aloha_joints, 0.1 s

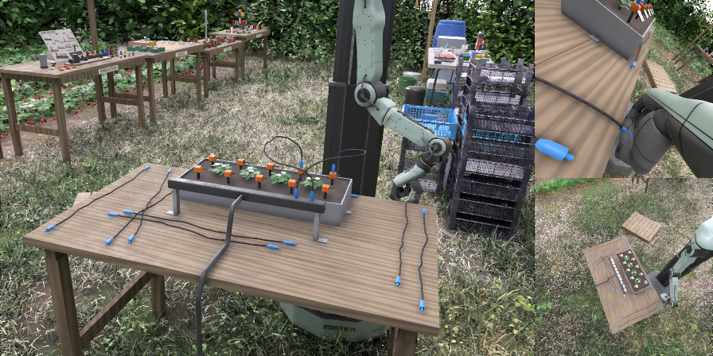R joints -56 0 71 -10 -97 162, 278 202 738, 6 15 -99, -26 -95 -16, 0, tips 21 43 126, 25 67 130, 8 54 76, -13 51 68. Torso joints 820. Base. Camera 1976 -141 1507, -92 -11 -38, -13 99 3
[-0.970, 0.006, 1.239, -0.167, -1.701, 2.825, 0.00, 0.021, 0.043, 0.126, 0.025, 0.067, 0.130, 0.008, 0.054, 0.076, -0.013, 0.051, 0.068, 0.820, 0.000, 0.000, 0.000]

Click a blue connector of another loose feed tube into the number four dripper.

[-0.984, -0.015, 1.292, -0.153, -1.738, 2.830, 0.00, 0.026, 0.066, 0.116, 0.030, 0.045, 0.115, 0.008, 0.054, 0.076, -0.013, 0.051, 0.068, 0.819, 0.000, 0.000, 0.000]
